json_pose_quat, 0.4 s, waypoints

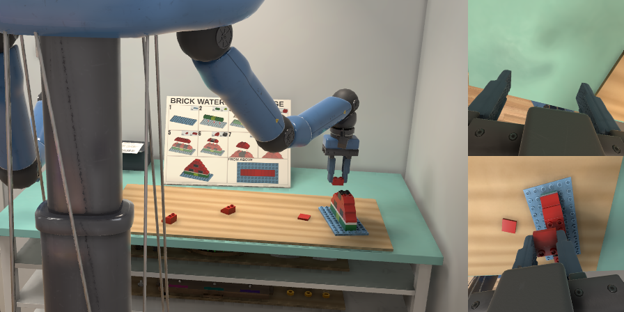R 495 -612 133, 0 0 -100, 2 -100 0, 30. L 508 194 112, 0 0 -100, 0 -100 0, 94. Base. Camera -1262 -209 767, 95 -5 -31, -4 -100 4
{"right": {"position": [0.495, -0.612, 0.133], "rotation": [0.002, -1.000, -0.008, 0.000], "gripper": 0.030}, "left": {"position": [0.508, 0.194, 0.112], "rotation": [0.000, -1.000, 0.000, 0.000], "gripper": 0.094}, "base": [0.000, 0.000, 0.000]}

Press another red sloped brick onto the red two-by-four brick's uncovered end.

{"right": {"position": [0.496, -0.628, 0.129], "rotation": [-0.001, -0.999, -0.036, -0.002], "gripper": 0.000}}
